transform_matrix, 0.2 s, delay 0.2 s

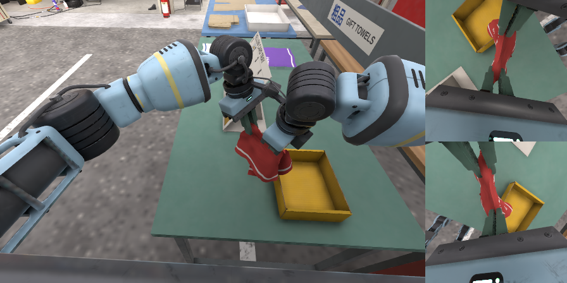R 466 -144 1022, 28 -4 -96, 67 -71 22, 4. L 529 -85 1025, -5 -35 -94, -66 71 -23, 11. Base. Camera 143 4 1395, 66 3 -75, 5 -100 0
right matrix: 0.690 0.667 0.279 0.466 0.702 -0.711 -0.036 -0.144 0.175 0.221 -0.960 1.022; gripper: 0.004
left matrix: -0.745 -0.665 -0.047 0.529 -0.613 0.711 -0.345 -0.085 0.263 -0.229 -0.937 1.025; gripper: 0.011
base: 0.000 0.000 0.000

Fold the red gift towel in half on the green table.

right matrix: 0.570 0.767 0.294 0.482 0.812 -0.580 -0.060 -0.184 0.124 0.273 -0.954 1.025; gripper: 0.000
left matrix: -0.638 -0.769 0.025 0.535 -0.710 0.576 -0.406 -0.115 0.298 -0.277 -0.914 1.029; gripper: 0.007
